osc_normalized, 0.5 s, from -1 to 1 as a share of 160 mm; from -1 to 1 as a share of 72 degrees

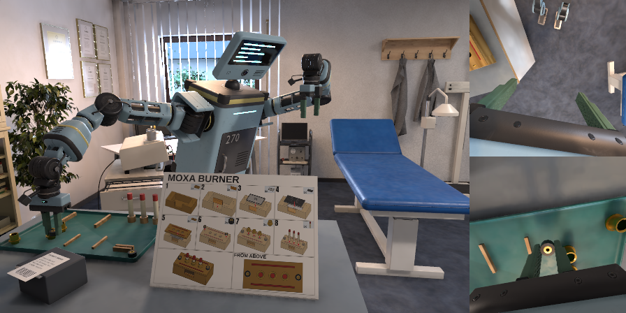R -25 -821 52, -2 0 -100, -86 -52 2, 24. L 428 60 374, 0 0 -100, 0 100 0, 110. Base. Camera 1074 -1267 512, -61 77 -21, 79 62 -1

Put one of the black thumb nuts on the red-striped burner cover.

[0.458, 0.534, 0.224, 0.000, 0.000, 0.000, 0.74, 0.000, 0.000, 0.000, 0.000, 0.000, 0.000, -1.00, 0.000, 0.000, 0.000]
